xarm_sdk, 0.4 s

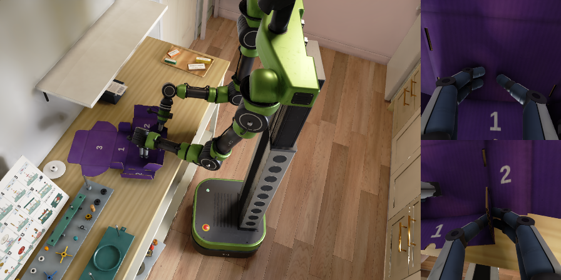R 463 -123 917, 18 0 -98, -1 -100 0, 0, tips 0 -6 144, 12 6 146, -12 8 146. L 521 8 878, 2 0 -100, -1 -100 -1, 21, tips 0 19 144, 12 -18 145, -12 -20 145. Base. Camera 286 1043 2434, -5 -59 -80, -99 -4 9
right.set_servo_cartesian([462.6, -123.3, 916.5, -179.9, -10.5, -0.5])
right.set_gripper_position(0)
right.move_thumb(0.0, -6.3, 144.0)
right.move_index(11.5, 6.5, 145.8)
right.move_middle(-11.5, 7.8, 146.3)
left.set_servo_cartesian([520.8, 7.8, 878.1, -179.7, -1.0, -0.3])
left.set_gripper_position(141)
left.move_thumb(0.0, 18.6, 143.5)
left.move_index(11.5, -18.5, 145.3)
left.move_middle(-11.5, -20.4, 145.0)
base.move(0.0, 0.0, 0.0)

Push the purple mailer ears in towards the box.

right.set_servo_cartesian([472.9, -123.3, 914.5, -180.0, -1.4, 0.0])
right.move_thumb(0.0, 21.1, 125.8)
right.move_index(11.5, -17.4, 133.3)
right.move_middle(-11.5, -17.8, 131.6)
left.set_servo_cartesian([518.3, 8.4, 869.1, -179.8, -0.8, -0.4])
left.set_gripper_position(188)
left.move_thumb(0.0, 23.1, 145.1)
left.move_index(11.5, -22.0, 147.0)
left.move_middle(-11.5, -22.0, 146.7)
